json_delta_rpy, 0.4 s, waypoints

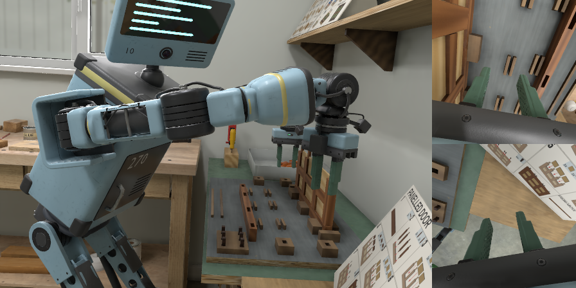R 646 -178 270, 0 0 -100, 82 -57 0, 35. L 480 321 195, 1 1 -100, -94 -35 -1, 40. Base. Camera 700 -1040 504, -33 93 -18, 94 35 6

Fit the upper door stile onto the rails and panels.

{"right": {"position": {"x": 0.1, "y": 0.0, "z": 0.8}, "rotation": {"roll": -0.1, "pitch": 0.0, "yaw": 0.0}}, "left": {"position": {"x": -103.2, "y": -75.6, "z": -86.7}, "rotation": {"roll": -0.3, "pitch": 0.2, "yaw": 0.0}}}
